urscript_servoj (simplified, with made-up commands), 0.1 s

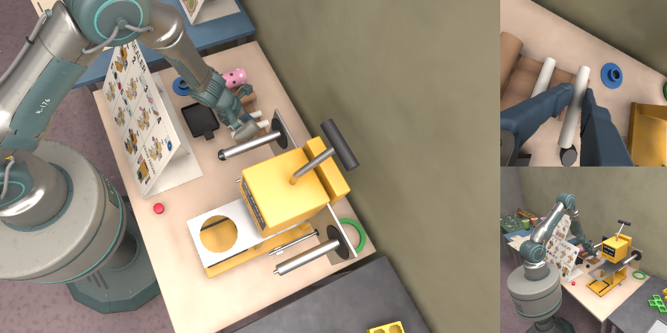R joints 2 47 115 -119 20 -58, 622 -98 833, 44 -32 -84, -21 -95 25, 19. Torso joints 210. Base. Camera 265 -456 1763, 27 26 -93, 80 -59 7
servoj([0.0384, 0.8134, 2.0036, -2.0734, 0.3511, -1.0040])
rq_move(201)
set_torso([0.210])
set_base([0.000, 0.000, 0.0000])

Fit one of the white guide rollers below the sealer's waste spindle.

servoj([0.0401, 0.6750, 2.1036, -2.0577, 0.2847, -0.9858])
rq_move(215)
set_base([0.000, 0.000, -0.0001])
